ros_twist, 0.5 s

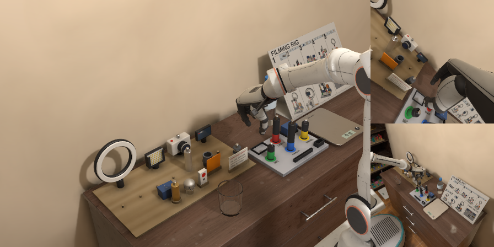R 612 -146 944, 3 -23 -97, 100 0 3, 26, tips 21 34 177, 22 100 178, 9 61 105, -14 57 94, -30 55 84. Base. Camera -320 829 1862, 67 -49 -55, -62 -78 -7

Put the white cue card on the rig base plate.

twist: {linear: {x: -0.008, y: 0.192, z: -0.062}, angular: {x: 0.03, y: -0.03, z: 0.03}}
gripper: {position: 0.026}
thumb: {thumb_x: 0.000, thumb_y: 0.000, thumb_z: 0.000}
index: {index_x: 0.000, index_y: 0.000, index_z: 0.000}
middle: {middle_x: 0.000, middle_y: 0.000, middle_z: 0.000}
ring: {ring_x: 0.000, ring_y: 0.000, ring_z: 0.000}
little: {little_x: 0.000, little_y: 0.000, little_z: 0.000}
cmd_vel: {linear: {x: 0.000, y: 0.000}, angular: {z: 0.000}}
